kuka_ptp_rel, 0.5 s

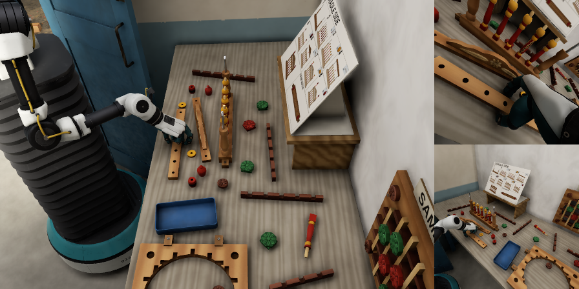R joints -15 18 103 -8 -59 47, 359 -371 14, 1 2 -100, 82 -58 -1, 52, tips 15 12 125, 23 82 125, 7 77 125, -10 41 62, -22 40 56. Torso joints 448. Base. Camera 13 -1303 1024, 33 60 -73, 84 -54 -6

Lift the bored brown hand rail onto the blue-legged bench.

PTP_REL {A1 1.09, A2 1.62, A3 4.97, A4 1.31, A5 -6.61, A6 0.83}
GRIP(47.2)
SET_thumb({thumb_x -0.3, thumb_y 1.2, thumb_z -0.1})
SET_index({index_x 1.0, index_y -5.6, index_z 0.1})
SET_middle({middle_x -1.0, middle_y 0.4, middle_z 0.7})
SET_ring({ring_x 0.1, ring_y -0.3, ring_z 3.0})
SET_little({little_x -0.1, little_y -0.9, little_z 4.5})
